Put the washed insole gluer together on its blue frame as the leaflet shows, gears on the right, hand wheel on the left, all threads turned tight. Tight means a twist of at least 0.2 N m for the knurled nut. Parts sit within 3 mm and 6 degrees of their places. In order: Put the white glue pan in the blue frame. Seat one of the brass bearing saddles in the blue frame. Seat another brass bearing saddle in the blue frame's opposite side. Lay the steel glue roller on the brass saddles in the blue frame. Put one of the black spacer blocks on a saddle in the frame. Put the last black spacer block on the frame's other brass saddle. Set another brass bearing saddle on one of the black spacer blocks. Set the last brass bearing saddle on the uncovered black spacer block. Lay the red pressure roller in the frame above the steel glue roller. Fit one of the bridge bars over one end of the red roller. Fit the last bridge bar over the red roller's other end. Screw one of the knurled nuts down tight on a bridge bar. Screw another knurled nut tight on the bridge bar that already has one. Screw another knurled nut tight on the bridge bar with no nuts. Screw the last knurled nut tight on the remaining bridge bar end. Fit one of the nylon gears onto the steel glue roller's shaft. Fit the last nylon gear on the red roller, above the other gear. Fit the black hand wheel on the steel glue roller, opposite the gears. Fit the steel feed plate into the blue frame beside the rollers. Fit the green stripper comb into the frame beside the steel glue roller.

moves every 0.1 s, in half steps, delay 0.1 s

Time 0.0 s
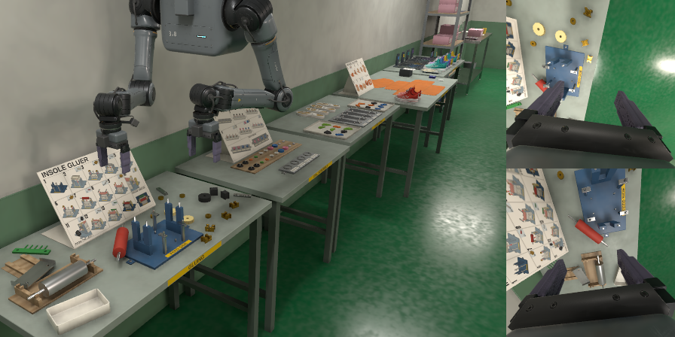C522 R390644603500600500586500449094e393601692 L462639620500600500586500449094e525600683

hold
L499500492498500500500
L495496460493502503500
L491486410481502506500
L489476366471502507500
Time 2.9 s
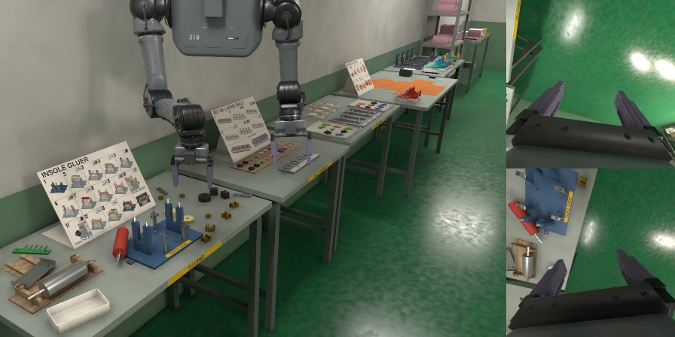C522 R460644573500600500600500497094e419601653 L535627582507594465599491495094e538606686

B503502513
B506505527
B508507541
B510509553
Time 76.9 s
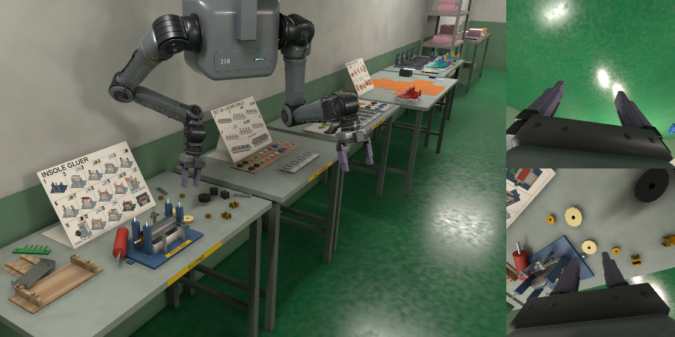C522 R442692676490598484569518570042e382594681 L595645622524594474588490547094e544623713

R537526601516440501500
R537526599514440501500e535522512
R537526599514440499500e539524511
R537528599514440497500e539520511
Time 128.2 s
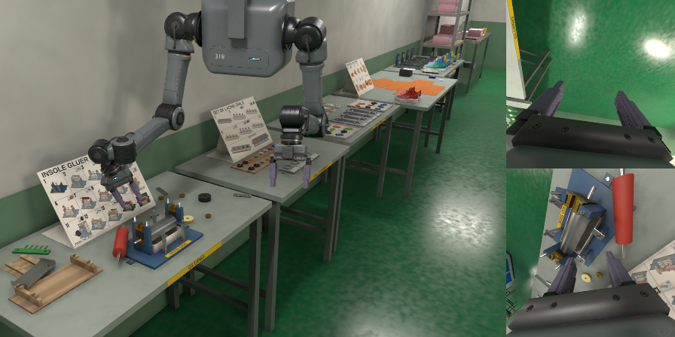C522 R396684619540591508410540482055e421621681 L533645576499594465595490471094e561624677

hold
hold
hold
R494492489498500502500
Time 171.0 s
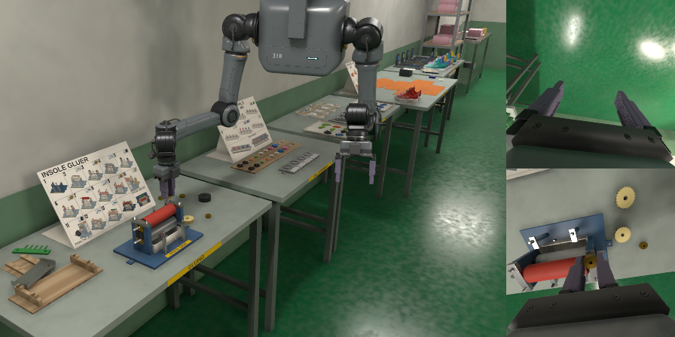C522 R425686637499600500551501586024e472623706 L586645589499594465595491471094e614624689

R502510498
hold
hold
R502502500500544498500
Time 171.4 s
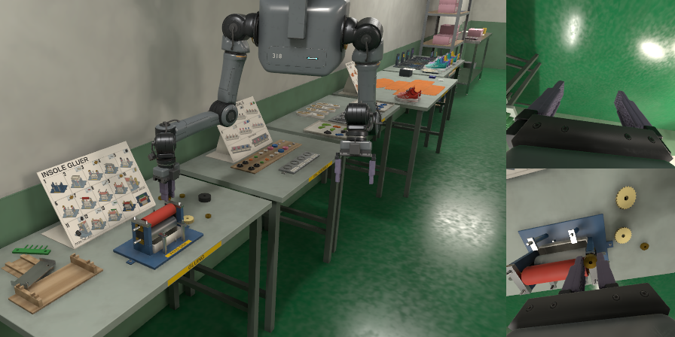C522 R425687637499600500551500586024e471623706 L586645589499594465595491471094e614624689

R500500500500590498500
R500500500500606500500
R500500500498606500500
R500500500498606500500
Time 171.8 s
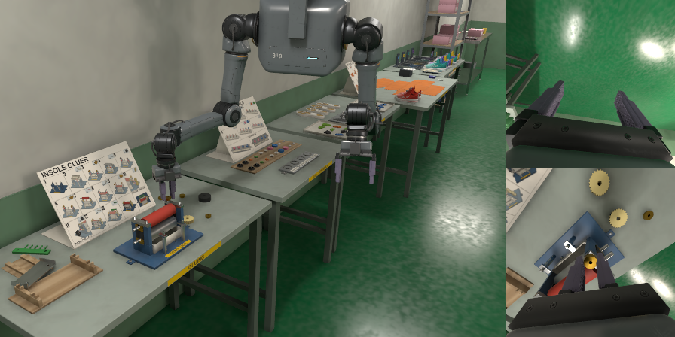C522 R425687637499600500596501529024e476624708 L586645589499594465595490471094e614624689

R500500500500608500500
R500500500500608498500
R500500500498606500500
R500500500500606500500
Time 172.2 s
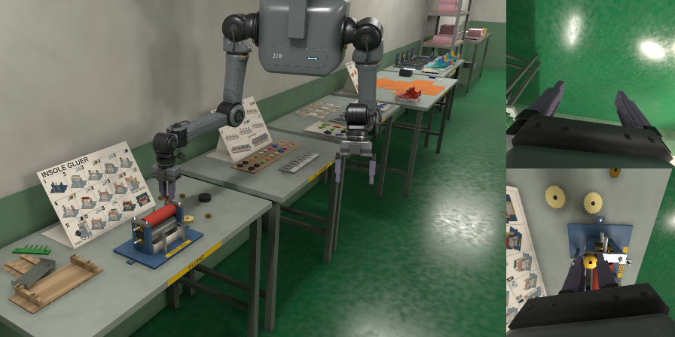C522 R425687637500600500591500458024e478624709 L586645589499594465595490471094e614624689

R500500500500604498500
R502500500500604500500
R502500500498606500500
R502500500498604500500
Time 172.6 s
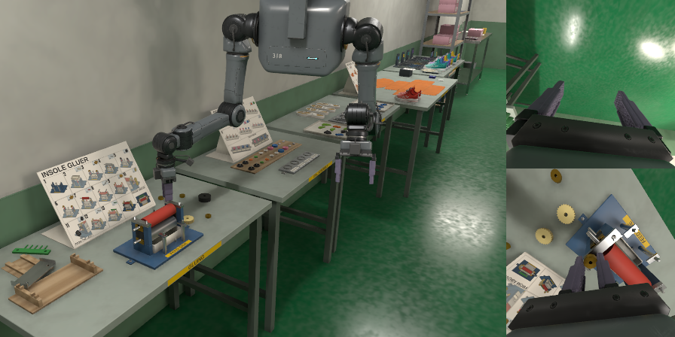C522 R425687637500600500522500402024e480624709 L586645589499594465595490471094e614624689

R502500500500604500500
R502500500500604498500
R502500500498604498500
R502500500500604500500
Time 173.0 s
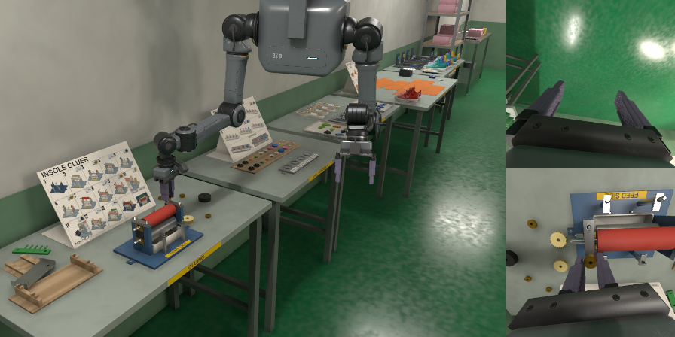C522 R425687637500600500445500417024e479624706 L586645589499594465595490471094e614624689

R502500500500606500500
R502502498498606500500
R500502498500604500500
R500502498500604500500
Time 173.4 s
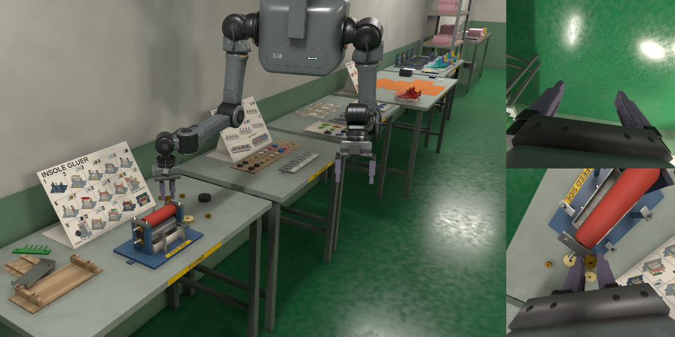C522 R425687637500600501401500483024e478623701 L586645589499594465595490471094e614624689

R500502498498604500500e506494468
R500502498498604500500e509494472
R500502500498598500512e507496482
R500502500500560500500
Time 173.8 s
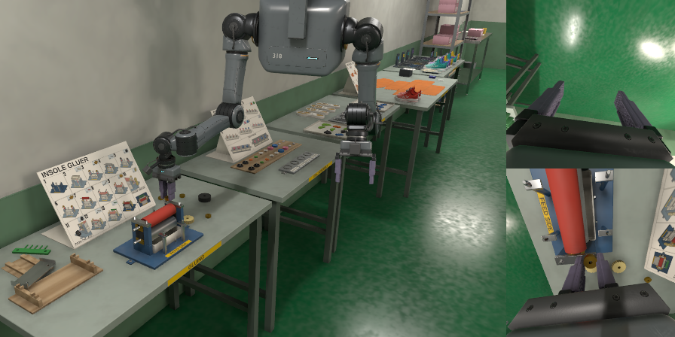C522 R425688637500600500419500558024e479622696 L586645589499594465595490471094e614624689

hold
hold
R500500498498492500500
R500498498498456500500
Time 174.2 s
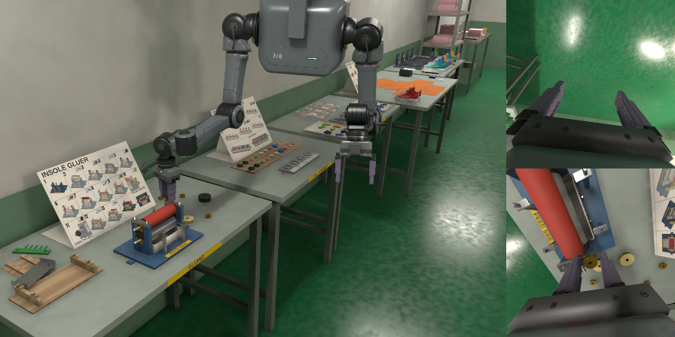C522 R425688637500600500423500564036e479622695 L586645589499594465595490471094e614624689

R500500500500416500500
R500502502502400500500
R500500500500398500500
R500498500500398500500
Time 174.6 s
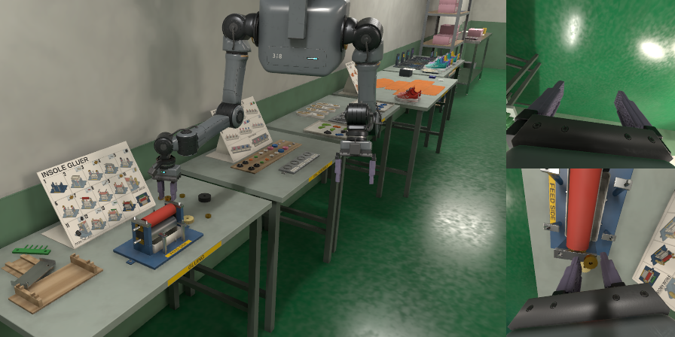C522 R425688637500600500400500498036e479623702 L586645589499594465595491471094e614624689

R500500500500400500500
R500500500500400500500
R500500500500400498500
R500500500500400498500
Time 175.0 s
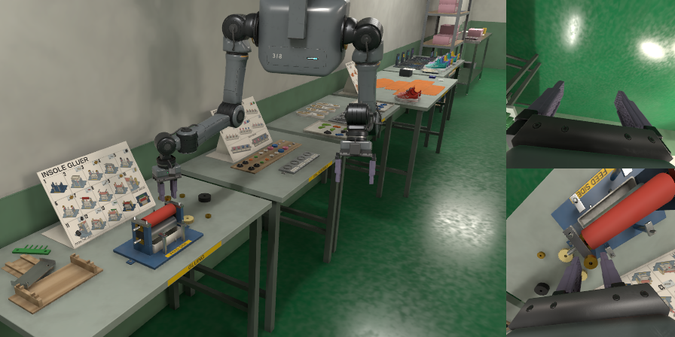C522 R425688637500600501430500428036e479624706 L586645589499594465595491471094e614624689

R500500500498400500500
R500500500498398500500
R500500500500400500500
R500498498500400500500
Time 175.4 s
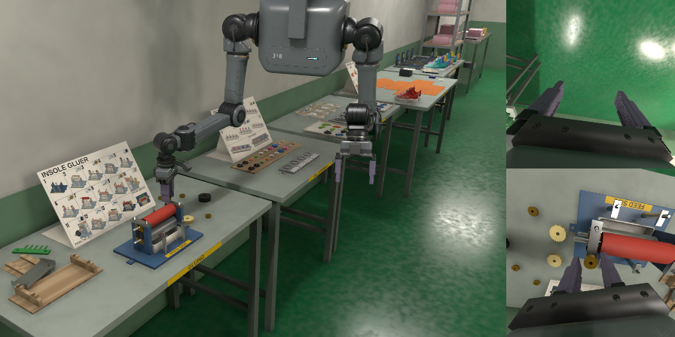C522 R425688637499600500502500400036e480624709 L586645589499594465595491471094e614624689

R500500500500398500500
R500502502502398500500
R500500500502400500500
R500500500500400498500
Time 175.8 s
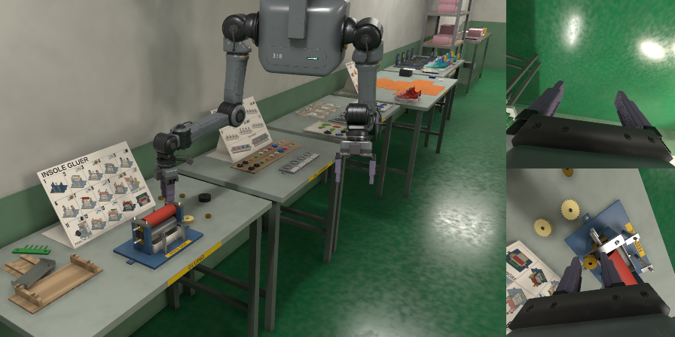C522 R425688637499600500572501431036e479624710 L586645589499594465595491471094e614624689

R500500500500400498500
R500500500500400500500
R498498498500398500500
R500500500500400500500e477496488
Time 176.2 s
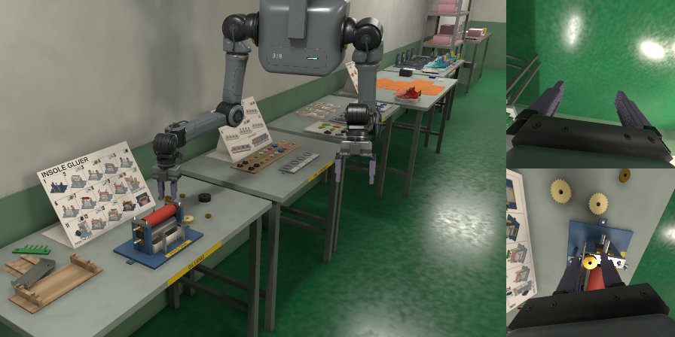C522 R425688637500600500600500502036e477624708 L586645589499594465595490471094e614624689

R502500500500400500500
R498500500500400500500
R500500500502398498500
R500500500502398500500
